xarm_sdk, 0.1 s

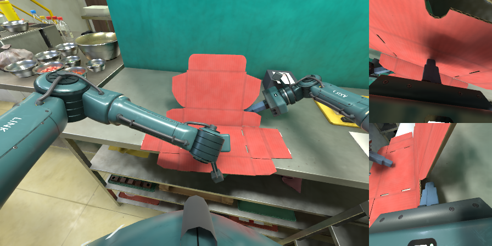R 599 -217 39, 3 81 -58, 100 -4 0, 0. L 451 -62 19, 65 -16 -74, 6 98 -17, 0. Base. Head 4 44. Camera 110 5 428, 72 5 -69, 6 -100 0
right.set_servo_cartesian([599.2, -217.2, 39.2, -179.9, -54.4, 87.9])
right.set_gripper_position(0)
left.set_servo_cartesian([450.8, -62.0, 18.6, -167.2, 40.8, -174.9])
left.set_gripper_position(0)
base.move(0.0, 0.0, 0.0)
head.move(3.6, 43.7)

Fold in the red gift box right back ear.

right.set_servo_cartesian([612.2, -232.9, 35.7, -180.7, -51.5, 82.0])
right.set_gripper_position(4)
left.set_servo_cartesian([461.1, -63.3, 14.8, -167.2, 39.3, -174.9])
left.set_gripper_position(4)
base.move(0.1, 0.0, 0.0)
